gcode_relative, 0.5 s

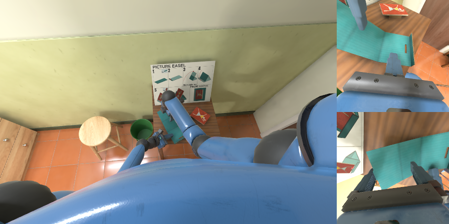R 507 -85 833, 5 1 -100, -94 -35 -5, 94. L 366 -79 780, 28 -78 -55, -94 -34 0, 0. Base. Camera 91 -10 1701, 44 -8 -89, -19 -98 0

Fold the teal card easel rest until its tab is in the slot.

T1 G91 G1 X-75.3 Y-28.3 Z33.5 A5.8 B-14.3 C-0.8 S94.0
M100 (base) -0.3 -0.1 0.0
